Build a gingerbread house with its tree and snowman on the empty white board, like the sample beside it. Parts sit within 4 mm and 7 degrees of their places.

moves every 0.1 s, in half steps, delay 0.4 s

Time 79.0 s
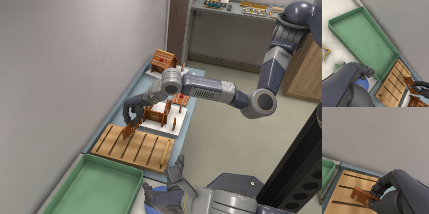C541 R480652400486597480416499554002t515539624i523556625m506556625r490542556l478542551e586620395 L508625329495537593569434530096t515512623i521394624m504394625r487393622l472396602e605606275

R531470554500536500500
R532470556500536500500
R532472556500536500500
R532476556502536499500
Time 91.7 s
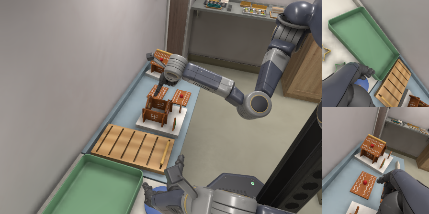C541 R506650456467593513534499594070t515488623i516603625m506543575r490540566l478539560e586625399 L508625329495537593569434530096t515512623i521394624m504394625r487393622l472396602e605606275

R502502520t500509500i500493499
R503506525t500513500i500490500
R501512529500500503500t500512500i500488500
R500516532t500509500i500488500
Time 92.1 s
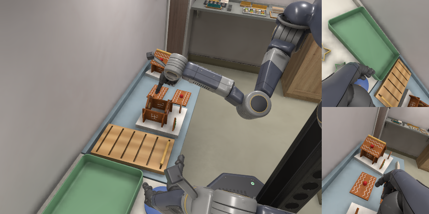C541 R506650457467593513534499594047t515504625i516590626m506543575r490540566l478539560e586625399 L508625329495537593569434530096t515512623i521394624m504394625r487393622l472396602e605606275

R501518536501500502500t500504500
R502522538502500503500t500507499i500492499m500500499r500500499l500500499
R501524539501500504500t500501500i499497500m500500499r499500500l501500500
R501524539t500501500i500498500r499500500
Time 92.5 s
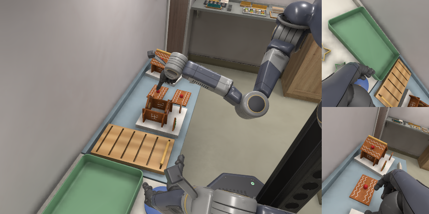C541 R506652463465593513534500594028t515518625i516578626m506543575r490540566l478539560e585626401 L508625329495537593569434530096t515512623i521394624m504394625r487393622l472396602e605606275

R502524538500500503500t501513497i502486497m500500499r500500499l500500499
R501526536t500502500i500499500m500500501r501500500l500500501e496508512
R501528536501500502500t500508498i500492498m500500499r500500499l500500499e496506512
R502528533501500502500t499494501i498506501m500500501r500500501l500500501
